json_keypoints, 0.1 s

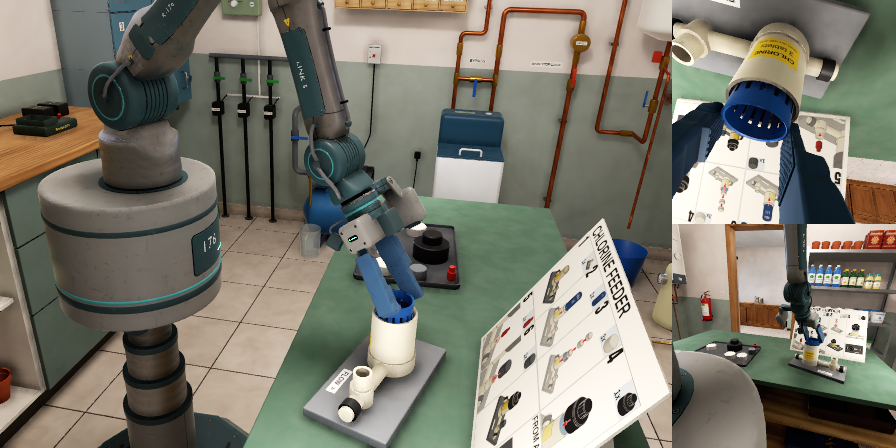R 587 -216 938, 56 -25 -79, 41 91 0, 58. Camera 576 -982 1386, -13 91 -40, 99 16 3
{"arm": {"points": [519.9, -186.2, 1032.8, 570.7, -251.6, 937.6, 602.6, -180.6, 937.7]}}

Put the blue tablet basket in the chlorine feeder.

{"arm": {"points": [520.3, -186.5, 1030.3, 572.9, -247.7, 935.1, 601.1, -185.1, 935.2]}}
